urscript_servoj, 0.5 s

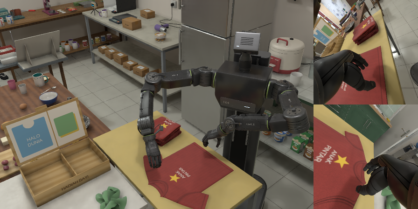R joints 96 55 -111 83 114 -40 -31, 592 -264 92, 0 0 -100, 68 74 0, 42, tips 12 12 105, 18 67 105, 3 66 105, -10 67 102, -23 69 92. L joints 99 23 -114 124 70 -34 23, 337 -63 87, 0 0 -100, -6 100 0, 42, tips 12 -12 105, 18 -67 105, 3 -67 105, -10 -67 102, -23 -69 92. Torso joints 679. Base. Camera 1569 319 1138, -74 -42 -53, -48 88 -4
servoj([1.6680, 0.9566, -1.9372, 1.4529, 1.9921, -0.7026, -0.5425]) # right
rq_move(123) # right
set_thumb([0.012, 0.012, 0.105]) # right
set_index([0.018, 0.067, 0.105]) # right
set_middle([0.003, 0.066, 0.105]) # right
set_ring([-0.010, 0.067, 0.102]) # right
set_little([-0.023, 0.069, 0.092]) # right
servoj([1.7230, 0.4075, -1.9814, 2.1706, 1.2284, -0.5886, 0.4084]) # left
rq_move(122) # left
set_thumb([0.012, -0.012, 0.105]) # left
set_index([0.018, -0.067, 0.105]) # left
set_middle([0.003, -0.067, 0.105]) # left
set_ring([-0.010, -0.067, 0.102]) # left
set_little([-0.023, -0.069, 0.092]) # left
set_torso([0.679])
set_base([0.000, 0.000, 0.0000])

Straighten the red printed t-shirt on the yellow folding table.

servoj([1.5235, 0.8607, -1.8159, 1.1909, 2.1691, -0.8270, -0.9258]) # right
rq_move(122) # right
set_ring([-0.010, 0.068, 0.102]) # right
servoj([1.6720, 0.2019, -1.9848, 1.9779, 1.5431, -0.5208, -0.0569]) # left
set_ring([-0.010, -0.068, 0.102]) # left
